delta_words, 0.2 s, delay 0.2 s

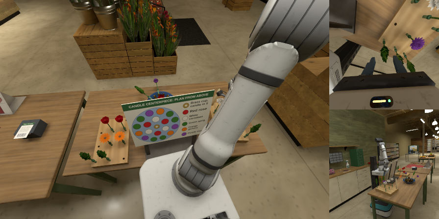R 361 603 363, 16 97 -20, 78 0 63, 51. Base. Head -14 54. Camera 830, 0 81 59, 100 0 0

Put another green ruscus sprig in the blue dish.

R right 3 down 12 near 2 tipaway 0
